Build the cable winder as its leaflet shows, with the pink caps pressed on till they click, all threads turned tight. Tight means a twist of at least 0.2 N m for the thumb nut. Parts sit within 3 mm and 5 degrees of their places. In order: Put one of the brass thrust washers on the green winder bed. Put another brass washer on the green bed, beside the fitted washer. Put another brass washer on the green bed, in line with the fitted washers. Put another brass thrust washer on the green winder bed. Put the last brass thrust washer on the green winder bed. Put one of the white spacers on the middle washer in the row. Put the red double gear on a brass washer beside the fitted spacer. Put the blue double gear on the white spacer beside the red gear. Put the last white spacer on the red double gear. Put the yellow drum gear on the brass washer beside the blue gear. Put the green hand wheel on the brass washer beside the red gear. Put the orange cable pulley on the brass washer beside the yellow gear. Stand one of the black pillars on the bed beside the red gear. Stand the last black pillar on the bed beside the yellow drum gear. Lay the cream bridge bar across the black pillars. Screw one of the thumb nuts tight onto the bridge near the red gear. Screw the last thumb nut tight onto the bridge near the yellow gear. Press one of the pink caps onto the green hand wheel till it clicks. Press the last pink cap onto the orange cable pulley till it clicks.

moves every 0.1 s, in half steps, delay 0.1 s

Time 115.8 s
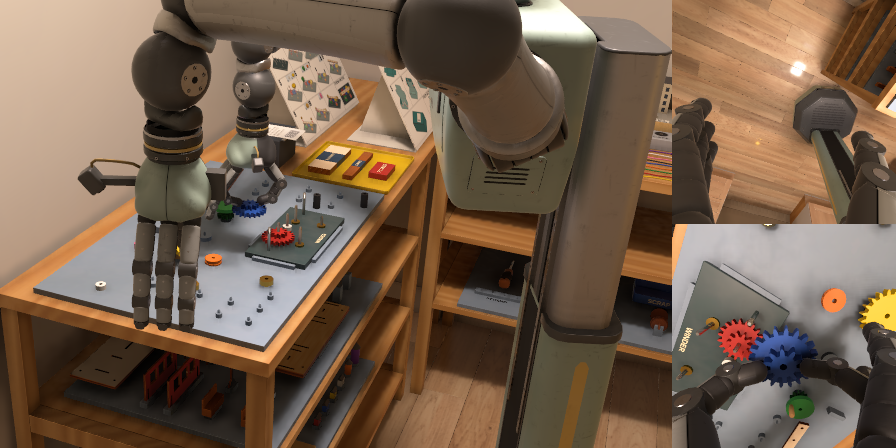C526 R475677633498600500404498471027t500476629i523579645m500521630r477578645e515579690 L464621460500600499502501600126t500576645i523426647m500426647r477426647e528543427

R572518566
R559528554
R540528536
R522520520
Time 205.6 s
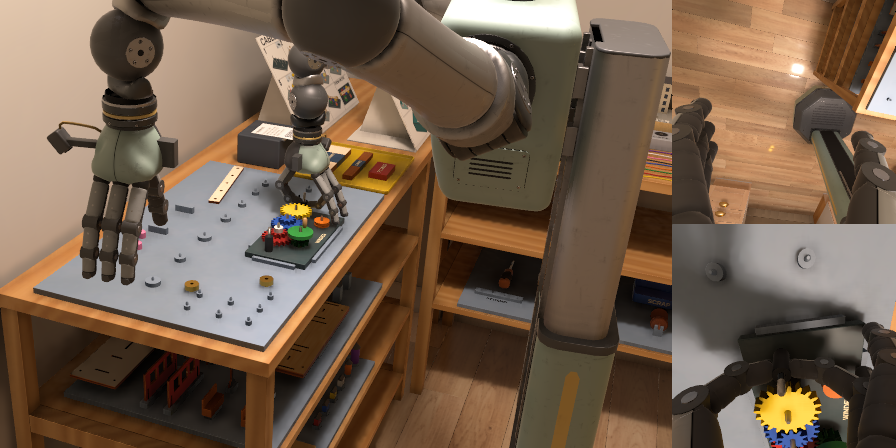C526 R497694668502600499592497462011t500483628i523578645m500511630r477578645e552586700 L448621483500600499522501598126t500576645i523426647m500426647r477426647e504541437

Rt500499500m500501500
Rt500499500m500501500
Rt500497500m500503500
Rt500492501i500507496m500509500r500508496
Rt500489500i500513493m500512500r500516491
R500498500t500492500i500517489r500517490
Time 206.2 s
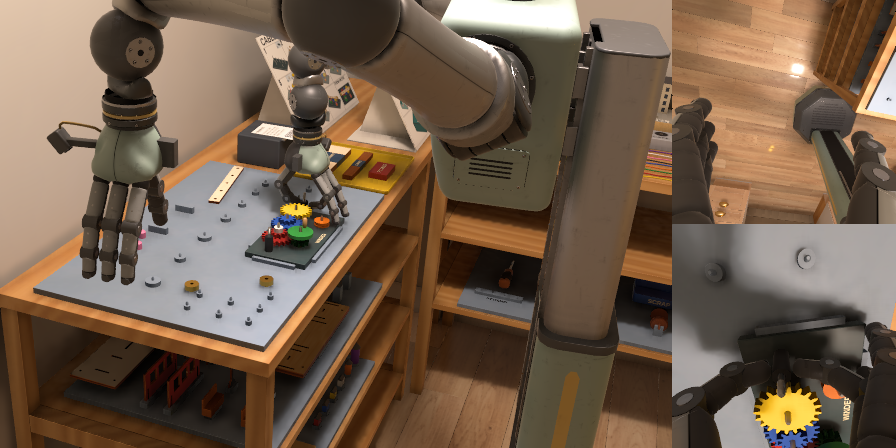C526 R497694668502600499592497462025t500476629i523585642m500519630r477584642e552586700 L448621483500600499522501598126t500576645i523426647m500426647r477426647e504541437

Rt500496500i500515489r500515490
Ri500511491r500511492
Ri500507494
Rr500504496
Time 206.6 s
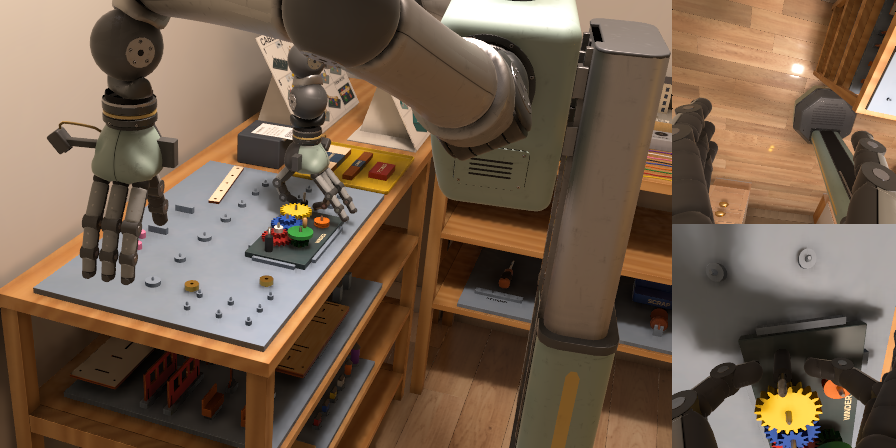C526 R497694668502600499592497462035t500472628i523600631m500525630r477601631e551586700 L448621483500600499522501598126t500576645i523426647m500426647r477426647e504541437

Ri500502498
R503492499r500501499
R503484499i500501499r500504496
R503464499r500504496
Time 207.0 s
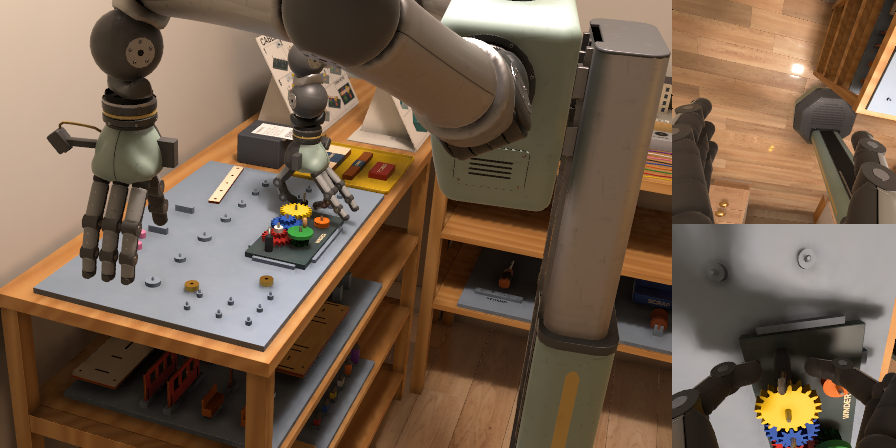C526 R497693668502600499592497462035t500472629i523602629m500525630r477600632e552585700 L448621483500600499522501598126t500576645i523426647m500426647r477426647e504541437

R501448498
R500440500500502500500r500504496
R497442505500510500500r500504496
R489460512501526498500r500504496
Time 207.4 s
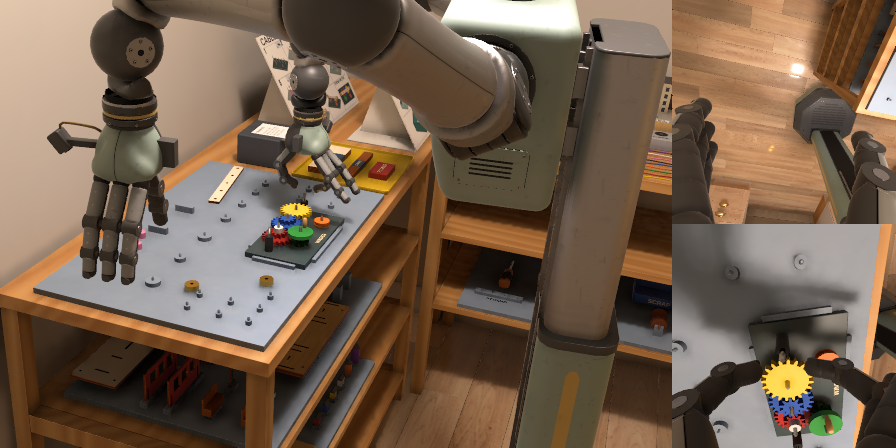C526 R496681669502600499591498459035t500472629i523602629m500525630r477600632e555582701 L448621483500600499522501598126t500576645i523426647m500426647r477426647e504541437

R477480519501542498500
R468492528500560500500
R461498535500574500500
R459500539500580500500e476496493
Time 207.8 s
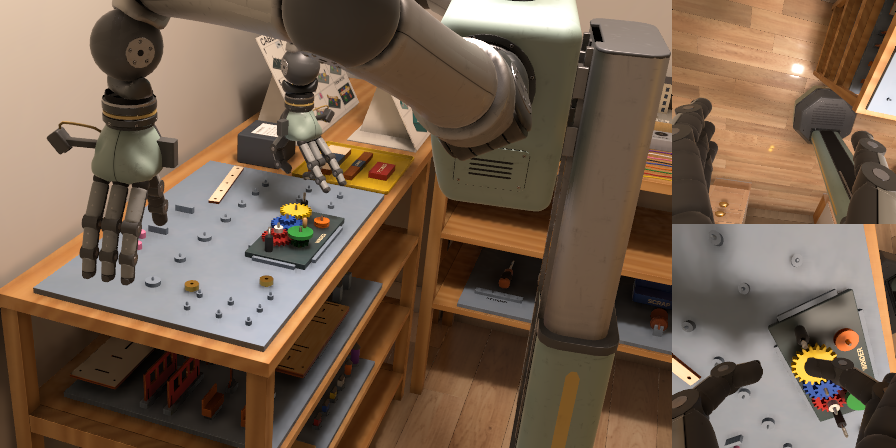C526 R489679674502600498566497425035t500472629i523602629m500525630r477599632e552582701 L448621483500600499522501598126t500576645i523426647m500426647r477426647e504541437

R459498539500584500500
R456496539500586500500
R457498538500584500500
R457498538502582501500
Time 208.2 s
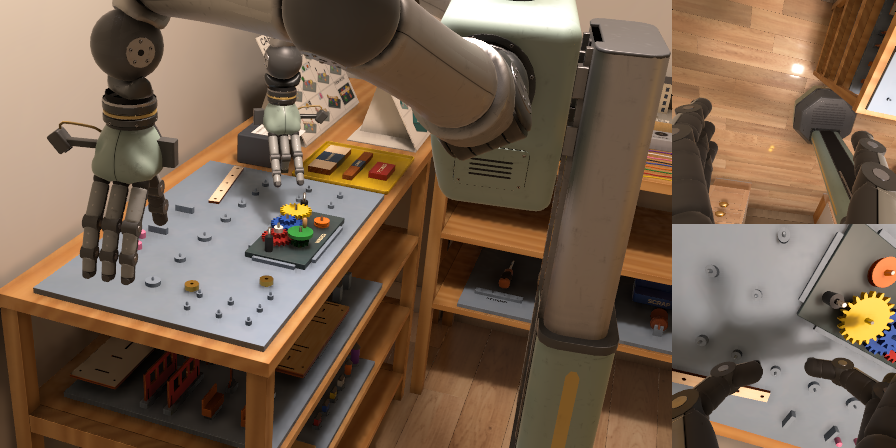C526 R480678683501600497508497400035t500472629i523602629m500525630r477599632e547582699 L448621483500600499522501598126t500576645i523426647m500426647r477426647e505541437

R458498540502584501500
R456498539500584500500
R457500538500584500500e458504485
R457504538502584501500e456504484
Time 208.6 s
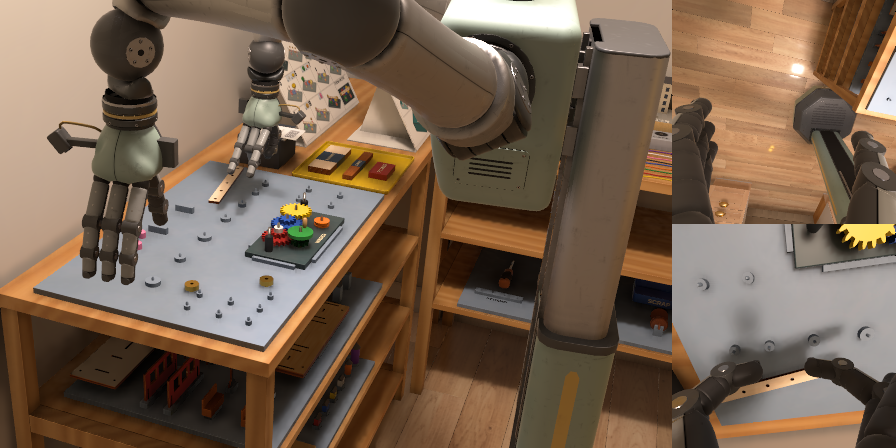C526 R470679691500600498448498415035t500472629i523602629m500525630r477599632e540583697 L448621483500600499522501598126t500576645i523426647m500426647r477426647e505541437

R458510540502584501500
R459526539500584500500
R456540539500584500500
R457554538502582501500
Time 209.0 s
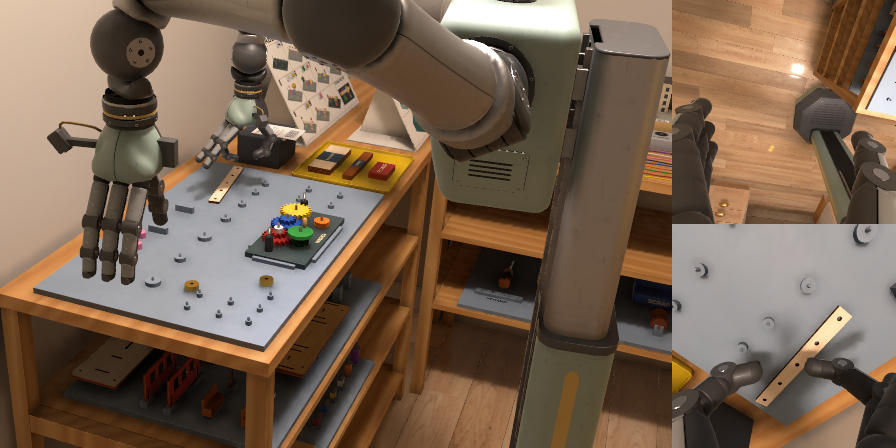C526 R460684700499600499407499462035t500472629i523602629m500525630r477599632e530588691 L448621483499600499522501598126t500576645i523426647m500426647r477426647e505542437

R458558536502578501500
R469552530502566501500
R475538523501548503500
R488524514501528503500
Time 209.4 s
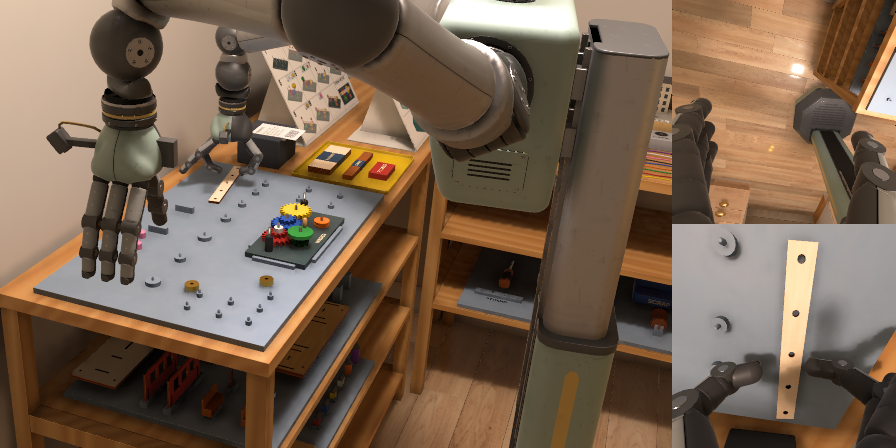C526 R453695706499600500400499507035t500472629i523602629m500525630r477599632e520595684 L448621483500600499522501598126t500576645i523426647m500426647r477426647e505542437

R497510505502514501500
R501502503
hold
hold
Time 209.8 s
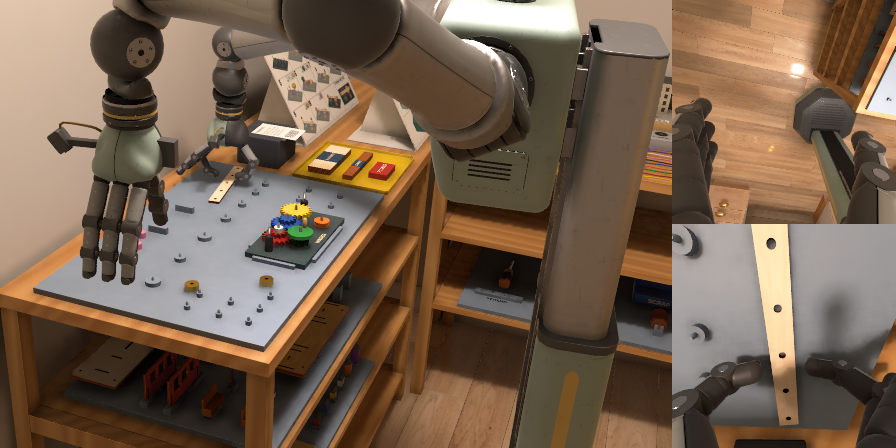C526 R451697708498600500401498517035t500472629i523602629m500525630r477599632e516598679 L448621483500600499522501598126t500576645i523426647m500426647r477426647e505542437

hold
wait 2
R505498496
hold
hold
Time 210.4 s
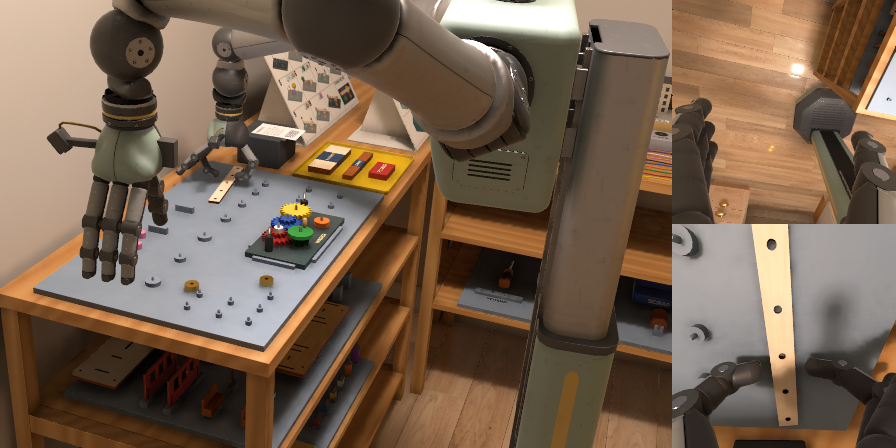C526 R451698707498600500401498517035t500472629i523602629m500525630r477599632e516598680 L448621483500600499522501598126t500576645i523426647m500426647r477426647e505542437

hold
R504500498
R503502495
R501506494500502500500
R500506496
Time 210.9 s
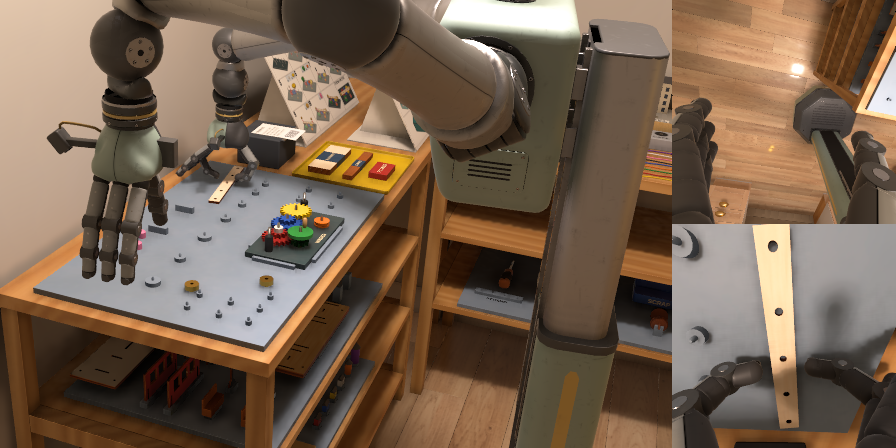C526 R451699707498600500401498517035t500472629i523602629m500525630r477599632e516599679 L448621483500600499522501598126t500576645i523426647m500426647r477426647e505542437

R502506497
R503506499
R504506500
R505504499
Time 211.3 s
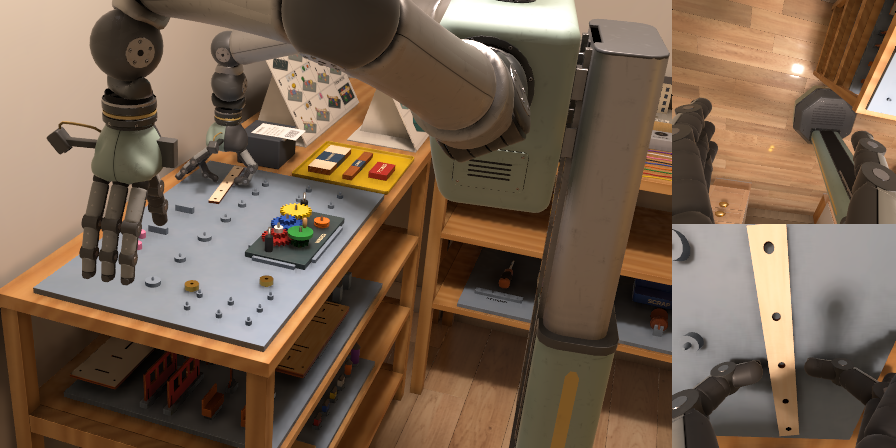C526 R451700707498600500402498517035t500472629i523602629m500525630r477599632e515600678 L448621483500600499522501598126t500576645i523426647m500426647r477426647e505542437

R504506498
R504506498
R504504498
R504498498
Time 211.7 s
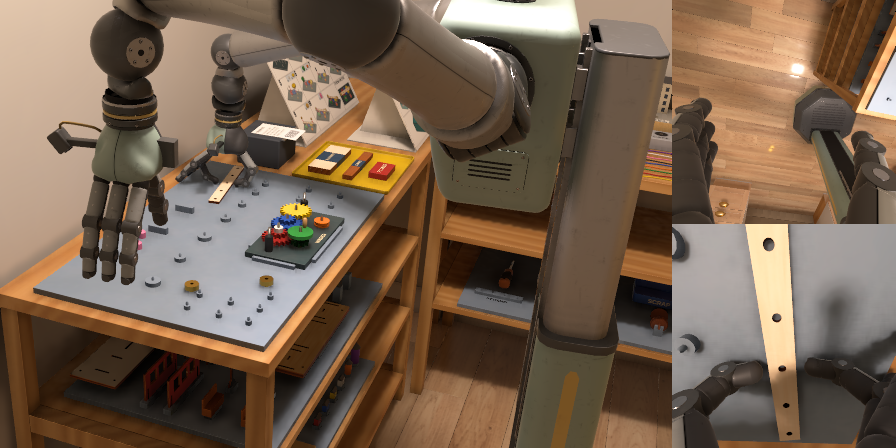C526 R451701707498600500402498517035t500473628i523602629m500525630r477599632e514601677 L448621483500600499522501598126t500576645i523426647m500426647r477426647e505542437

hold
Rt500500501
hold
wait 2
Rt500502500m500498500r500503497
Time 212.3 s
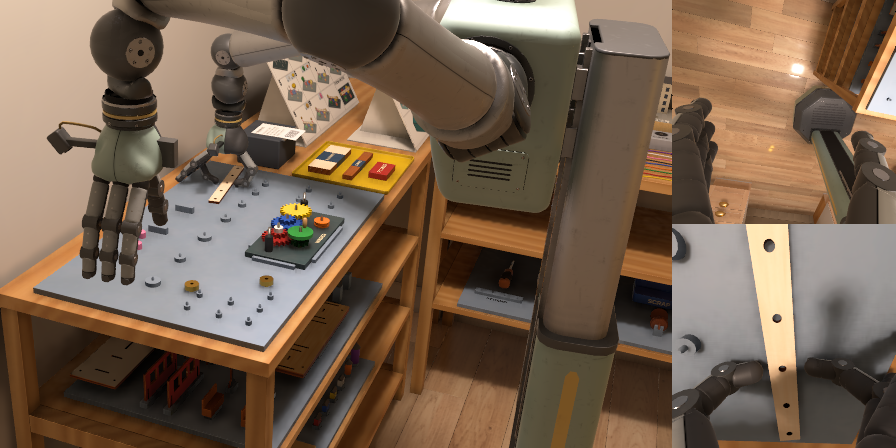C526 R451701707498600500402498517035t500473629i523602629m500525630r477599632e514601677 L448621483500600499522501598126t500576645i523426647m500426647r477426647e505542437

R504498500t500505500m500495500
hold
Rm500495500
R503498499t500503500m500495500r500504496
hold
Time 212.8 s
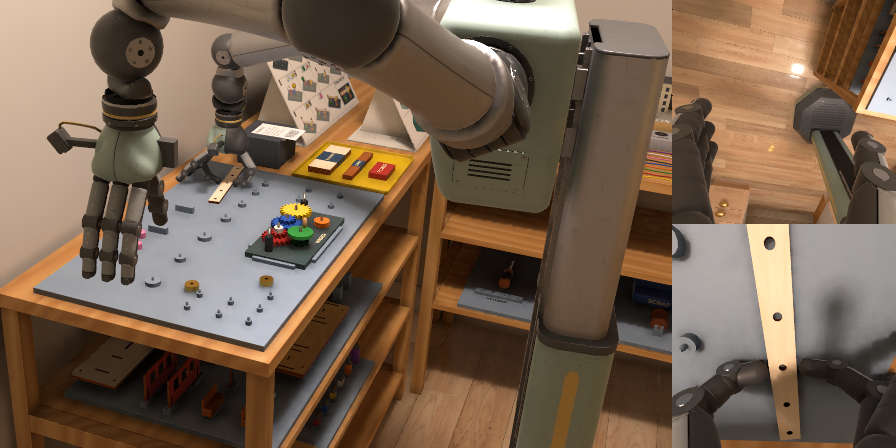C526 R451701707498600500402498517026t500477629i523602629m500520630r477598633e515601677 L448621483500600499522501598126t500576645i523426647m500426647r477426647e505542437

Rt500503500m500496500
Rt500503500m500496500
Rt500504500m500495500
Rt500501499m500498499r500504496
Rt500502498i500498502m500496497r500502498
Ri500497503r500501499
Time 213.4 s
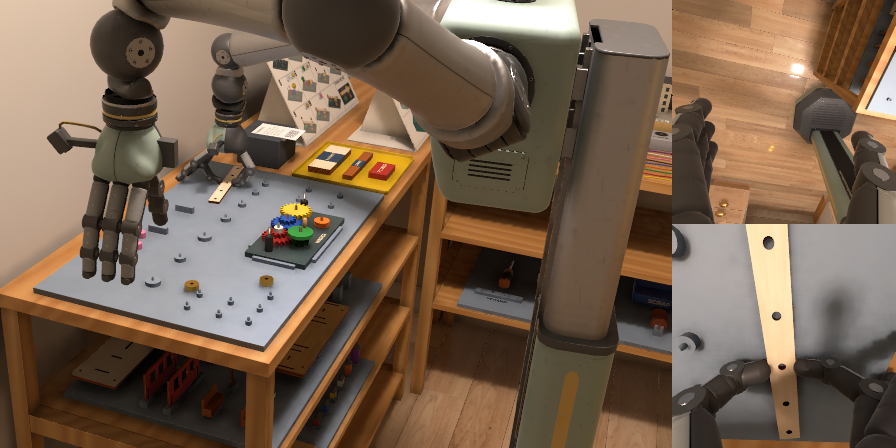C526 R451701707498600500402498517019t500479629i523602629m500516631r477598633e514601677 L448621483500600499522501598126t500576645i523426647m500426647r477426647e505542437

Rt500504499i500496504m500494498r500501500
Rt500504499i500494504
Ri500494505r500500499
Rr500498501
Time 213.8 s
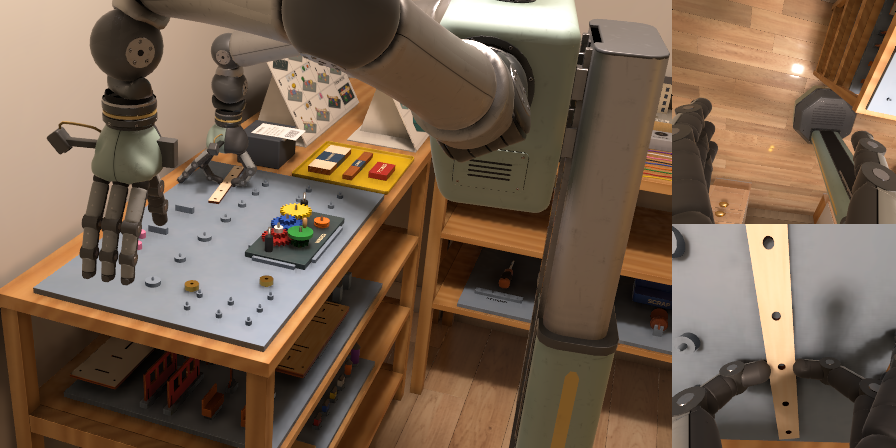C526 R451701707498600500402498517018t500479629i523597634m500515630r477597634e514601677 L448621483500600499522501598126t500576645i523426647m500426647r477426647e505542437

Ri500496503r500495503
R504494498
R504482498i500498501r500497503
R505458499500498500500i500498501
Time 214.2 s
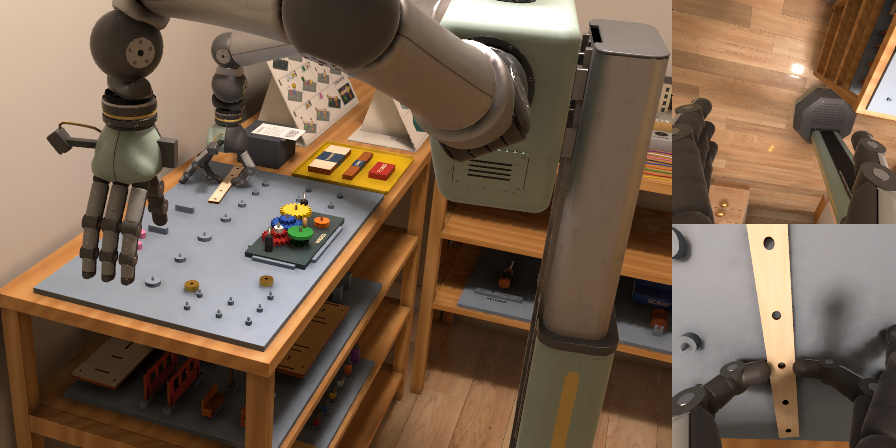C526 R451700707498600500402498517018t500480629i523593637m500515631r477593636e515600678 L448621483500600499522501598126t500576645i523426647m500426647r477426647e505542437

R506436497500494500500t500505498i500499501m500493497r500498502
R510422487500484500500i500497502m500492497r500498501
R517422475500470500500t500506497i500496503m500491496r500499500e534448533
R525424461500448500500i500496503m500490495r500498501e540432535
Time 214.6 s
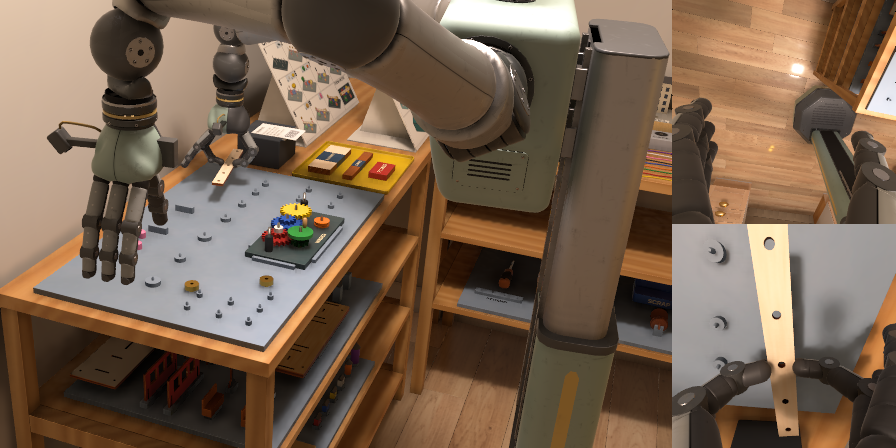C526 R453685705498600500400498505018t500480629i523590638m500515631r477591638e522590686 L448621483500600499522501598126t500576645i523426647m500426647r477426647e505542437

R534436448500430500500t500507496i500495503m500489494r500495503e542428531
R540458438498420499500t500508496m500488494r500493504e536446525
R543480434499414497500
R542494436500412500500t500509496i500497502m500487493r500494503
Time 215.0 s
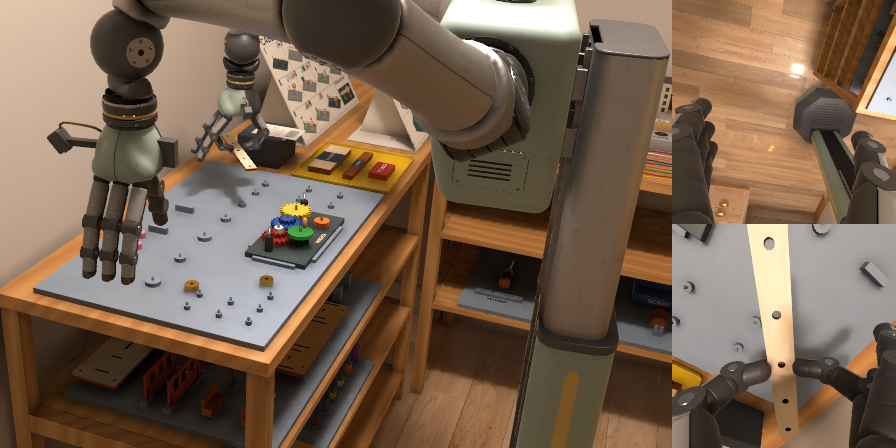C526 R460675692498600499414498450018t500480629i523585641m500515631r477586641e532579692 L448621483500600499522501598126t500576645i523426647m500426647r477426647e505541437

R542498436500410500500i500496502r500494503
R541498436498410499500
R539498437500412500500t500509495m500486492r500496502
R540498435500412500500i500497501e506486501
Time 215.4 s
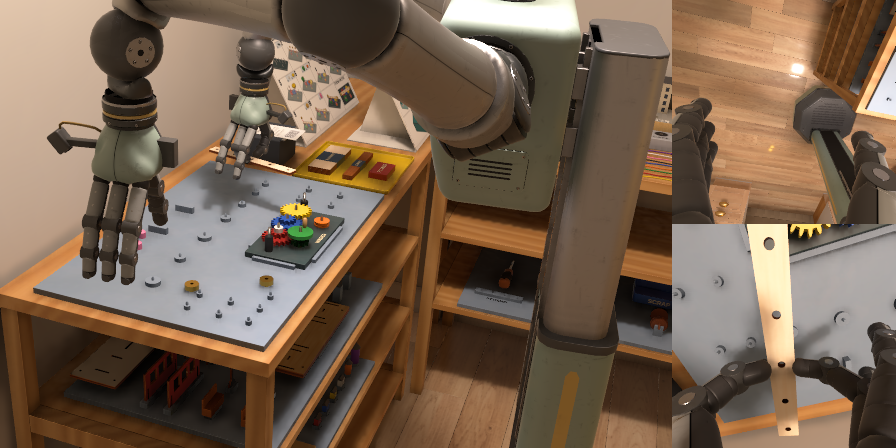C526 R468675681499600498456498410017t500480630i523582643m500515631r477581644e536577695 L448621483500600499522501598126t500576645i523426647m500426647r477426647e505542437

R540498435500412500500i500496501r500498501
R539498437500412500500
R541500436500412500500
R540500438500412500500
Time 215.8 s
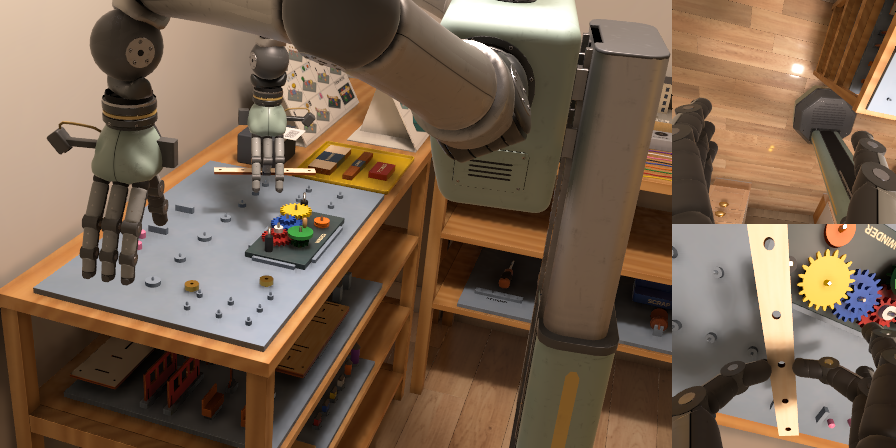C526 R477675665500600498529499404017t500480630i523578645m500515631r477579645e539575696 L448621483500600499522501598126t500576645i523426647m500426647r477426647e505542437

R541500436499410497500e490488497
R540500438501414498500e485488494
R537504440500418500500e485494494
R532516449498430499500e482510492
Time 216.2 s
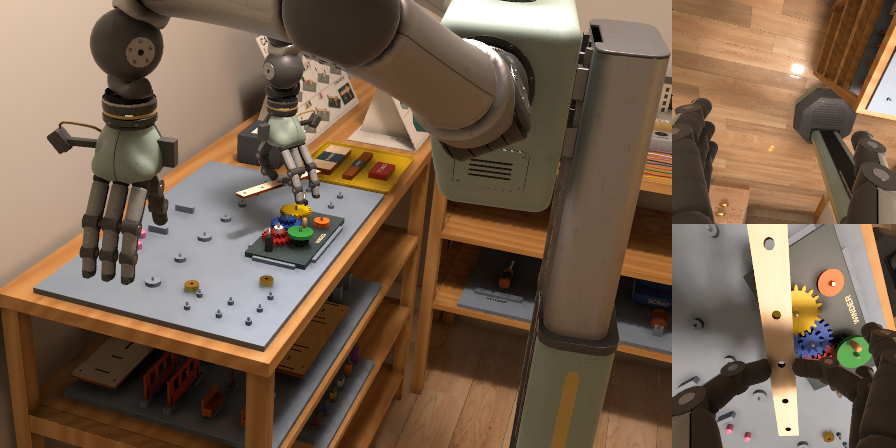C526 R486676652501600499581498442017t500480630i523577645m500515631r477579645e537573695 L448621483500600499522501598126t500576645i523426647m500426647r477426647e505542437

R525524464498448499500
R516522479500470500500
R509516489500484500500
hold
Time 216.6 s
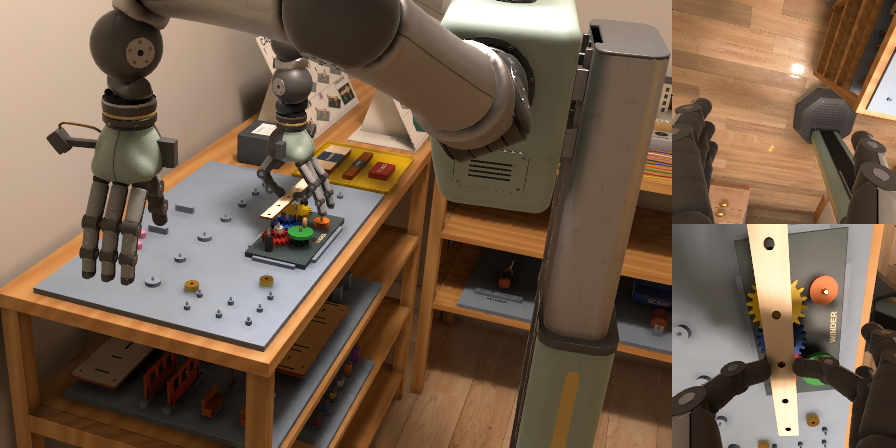C526 R489681646502600499594498466017t500480630i523577645m500515631r477579645e534576694 L448621483500600499522501598126t500576645i523426647m500426647r477426647e505542437

R503500499
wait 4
R502500501
R499500502
hold
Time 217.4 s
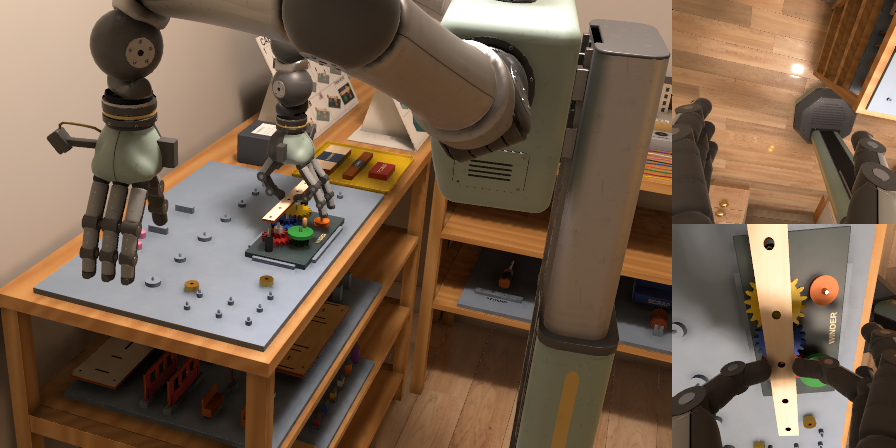C526 R489681646502600499594498466017t500480630i523577645m500515631r477579645e534576694 L448621483500600499522501598126t500576645i523426647m500426647r477426647e505542437

hold
hold
R503500499
R503506499
R502508501
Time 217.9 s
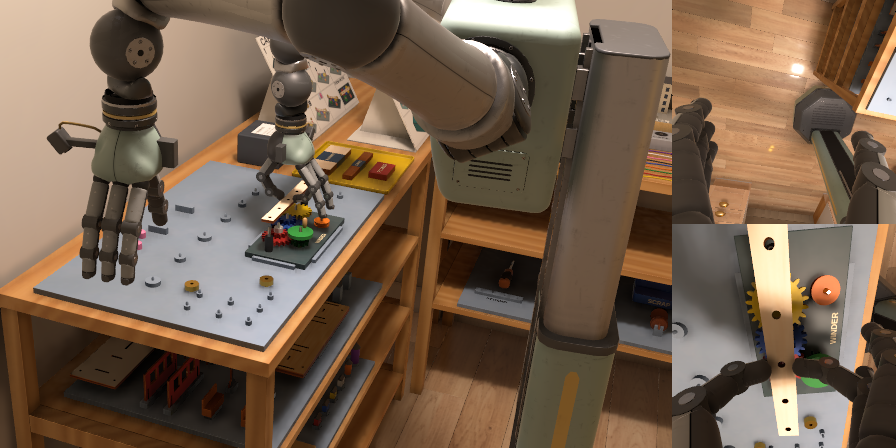C526 R489682646502600499594498466017t500480630i523577645m500515631r477579645e534576694 L448621483500600499522501598126t500576645i523426647m500426647r477426647e505542437

R502508501
R500508500
R500508500
R503506499
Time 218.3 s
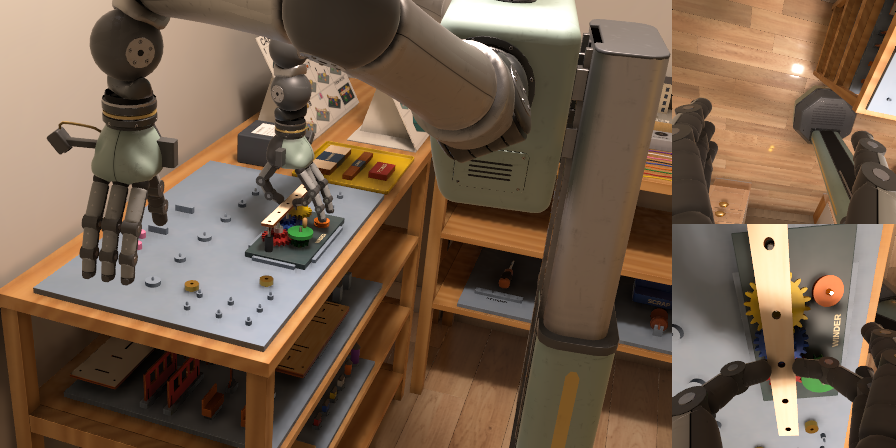C526 R489684646502600499594497466017t500480630i523577645m500515631r477579645e533577693 L448621483500600499522501598126t500576645i523426647m500426647r477426647e505542437

R503506499
R503506499
R502506501
R502506501
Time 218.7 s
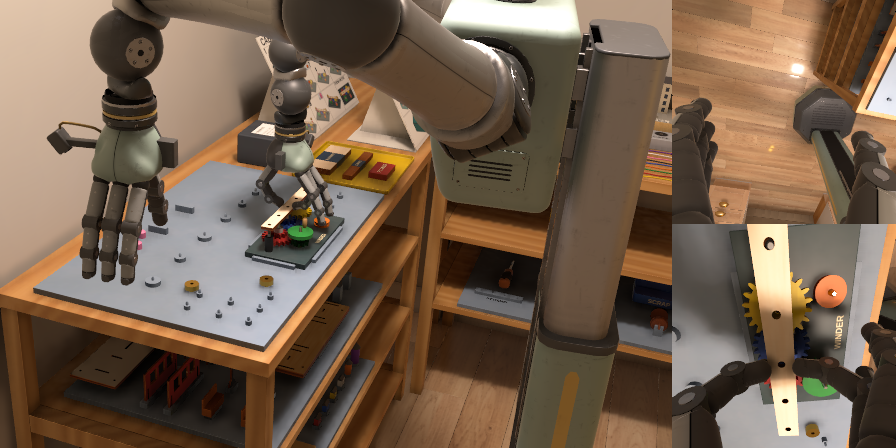C526 R489685646502600499594498466017t500480630i523577645m500515631r477579645e533578693 L448621483500600499522501598126t500576645i523426647m500426647r477426647e505542437

R503508499
R503510499
R502508501
R502508501
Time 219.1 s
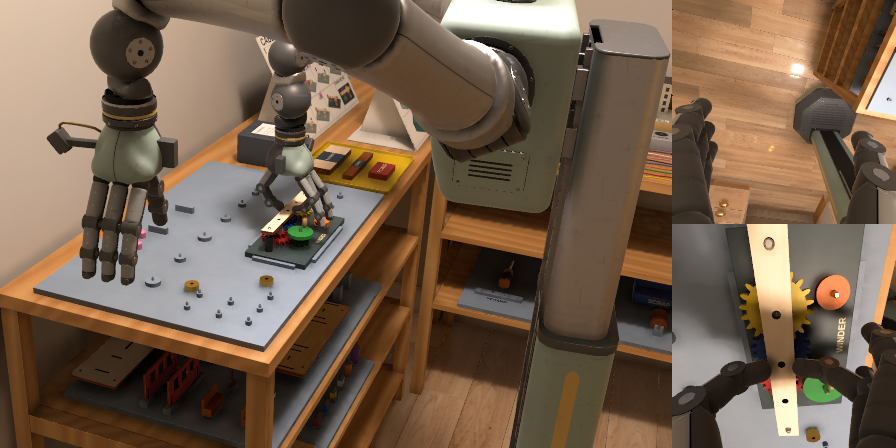C526 R489687646502600499594497466017t500480630i523577645m500515631r477579645e533579693 L448621483500600499522501598126t500576645i523426647m500426647r477426647e505542437

R502508501
R502510501
R503510499
R503506499
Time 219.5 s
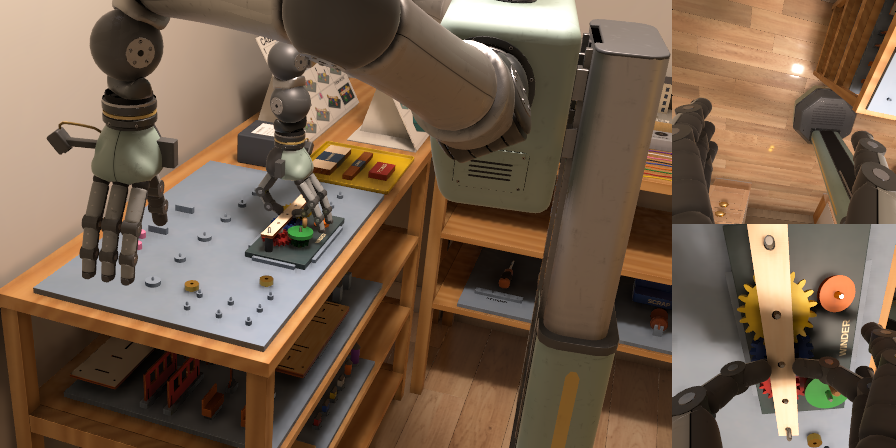C526 R489689646502600499594497466017t500480630i523577645m500515631r477579645e532580693 L448621483500600499522501598126t500576645i523426647m500426647r477426647e505542437

R502498501
hold
hold
hold
hold
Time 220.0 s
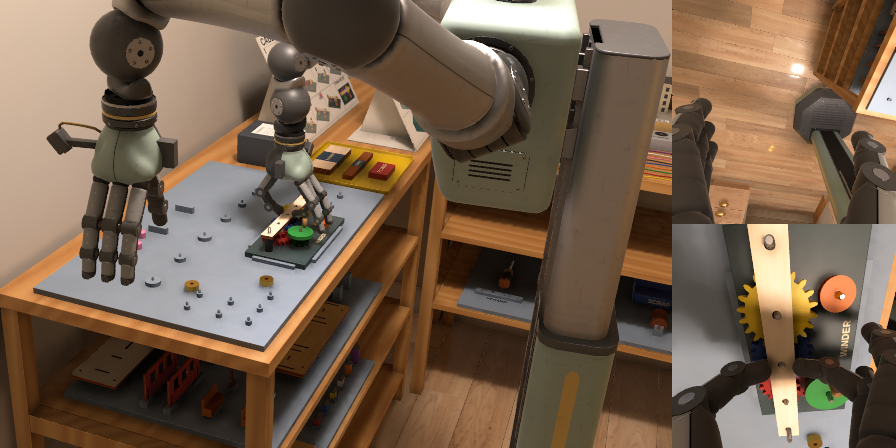C526 R489689646502600499594498466018t500480629i523577645m500515631r477579645e532580693 L448621483500600499522501598126t500576645i523426647m500426647r477426647e505542437

hold
Rt500507497m500489495
Rt500502499m500496498
Rt500499500m500501500
R503500499
Rt500498500
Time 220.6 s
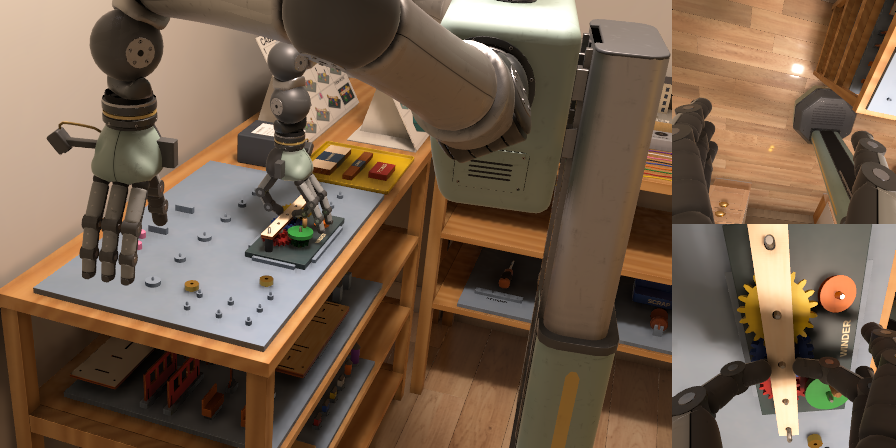C526 R489689646502600499594498466018t500480629i523577645m500515631r477579645e532580693 L448621483500600499522501598126t500576645i523426647m500426647r477426647e505542437

Rt500498500m500502500
Rt500496500i500503499m500504500r500503499
Rt500494500i500510495m500508500r500510495
Rt500493500i500513493m500509500r500514492
Rt500496500i500517490r500514492
